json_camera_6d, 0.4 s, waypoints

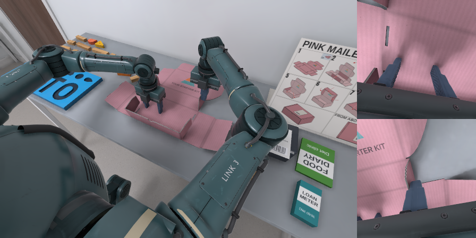R 105 -91 663, 3 61 79, 88 36 -31, 0. L -108 -49 702, 1 60 80, 88 37 -29, 59. Base. Camera 1303, -1 -61 -80
{"right": {"position": [0.105, -0.091, 0.663], "rotation": [0.470, -0.706, 0.530, 0.882, 0.358, -0.305], "gripper": 0.000}, "left": {"position": [-0.108, -0.049, 0.702], "rotation": [0.467, -0.711, 0.526, 0.884, 0.365, -0.291], "gripper": 0.059}, "base": [0.000, 0.000, 0.000]}

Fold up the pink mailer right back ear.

{"right": {"position": [0.073, -0.089, 0.696], "rotation": [0.469, -0.705, 0.532, 0.883, 0.358, -0.304], "gripper": 0.000}, "left": {"position": [-0.107, -0.040, 0.712], "rotation": [0.469, -0.707, 0.529, 0.883, 0.369, -0.290], "gripper": 0.060}, "base": [0.000, 0.000, 0.000]}
